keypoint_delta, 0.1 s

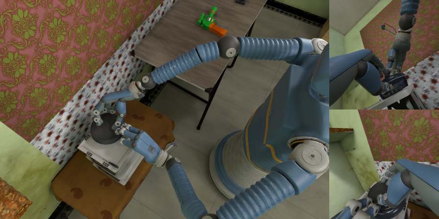R -294 1143 551, -29 69 -66, -95 -14 28, 56, tips 29 34 198, 42 116 200, 11 116 199, -18 65 107. L -212 1172 503, -86 30 41, 27 96 -13, 34, tips 26 -45 198, 41 -105 200, 12 -105 200, -18 -64 106. Camera 1587, 1 87 49, 100 -1 0

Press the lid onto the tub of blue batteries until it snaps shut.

R502521494508504501495503504t485493500i500500500m498500501r500500500 L499500500500496501502504500t501499500i501500500m500500500r500500499
